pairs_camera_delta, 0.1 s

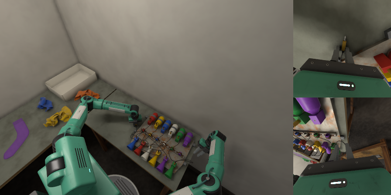R 365 408 1030, -50 71 50, 78 62 -11, 22. L -99 253 1295, 0 72 69, 99 -10 10, 19. Base. Camera 1145, 1 -65 -76

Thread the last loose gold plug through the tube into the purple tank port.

R: position x=+0 y=+0 z=+0 rotation rx=+0.1 ry=-0.1 rz=+0.0 | L: position x=+0 y=+1 z=+0 rotation rx=-1.2 ry=-0.7 rz=-1.1 | base forward=+0 left=+0 turn_left=+0.0
